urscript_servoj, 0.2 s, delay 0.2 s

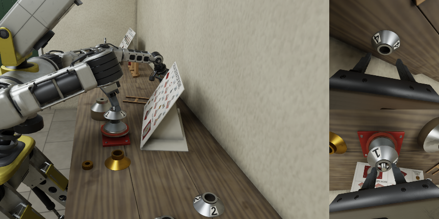R joints 112 -12 -93 98 -89 78 -94, 310 165 139, 29 13 -95, -43 91 0, 42. L joints 95 59 -108 42 -86 57 -161, 564 625 64, 37 25 -90, -55 83 0, 71. Torso joints 322. Base. Camera 423 -793 561, 8 91 -41, 100 -6 6
servoj([1.9474, -0.2112, -1.6264, 1.7065, -1.5518, 1.3644, -1.6416]) # right
rq_move(158) # right
servoj([1.6555, 1.0236, -1.8895, 0.7307, -1.5026, 0.9990, -2.8176]) # left
rq_move(91) # left
set_torso([0.322])
set_base([0.000, 0.000, 0.0000])

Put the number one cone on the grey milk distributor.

servoj([1.8813, -0.2322, -1.7192, 1.7296, -1.6377, 1.2960, -1.5883]) # right
rq_move(182) # right
set_base([0.000, 0.000, 0.0004])
